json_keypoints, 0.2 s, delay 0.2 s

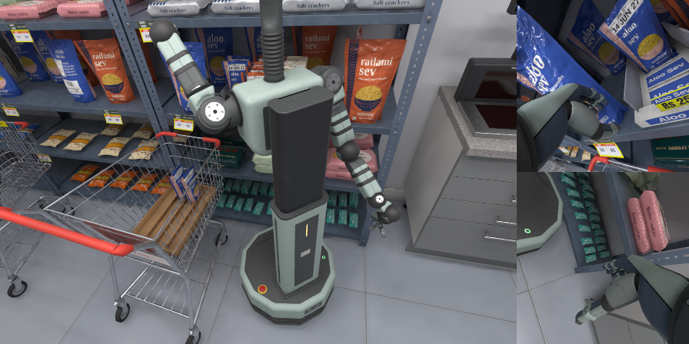R -214 -355 563, -19 -13 -97, 94 -30 -15, 81, tips 13 -10 103, 18 89 104, 3 90 105, -11 90 102. L 540 115 1008, 36 -13 -93, -91 19 -38, 37, tips 13 -15 105, 18 -64 106, 3 -65 106, -11 -65 102. Base. Camera -704 392 1631, 69 -28 -67, -44 -90 -8
{"right": {"points": [-190.8, -339.8, 680.2, -261.1, -340.0, 570.7, -166.2, -370.2, 556.1], "thumb": [12.5, -10.4, 103.3], "index": [17.7, 89.0, 104.3], "middle": [3.3, 89.6, 105.3], "ring": [-10.5, 89.9, 102.2]}, "left": {"points": [497.4, 130.5, 1118.8, 514.0, 119.9, 996.9, 566.1, 109.1, 1018.5], "thumb": [12.6, -14.6, 104.7], "index": [18.0, -64.2, 105.5], "middle": [3.3, -65.1, 105.7], "ring": [-10.8, -65.4, 102.2]}, "base": [0.0, 0.0, 0.000]}

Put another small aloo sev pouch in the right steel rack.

{"right": {"points": [-190.7, -339.9, 680.1, -261.0, -340.1, 570.7, -166.2, -370.3, 556.0]}, "left": {"points": [492.8, 183.3, 1042.7, 503.4, 175.9, 919.9, 557.8, 179.8, 937.8], "thumb": [12.7, -14.8, 104.7], "index": [18.0, -63.7, 105.5], "ring": [-10.8, -64.9, 102.2]}}
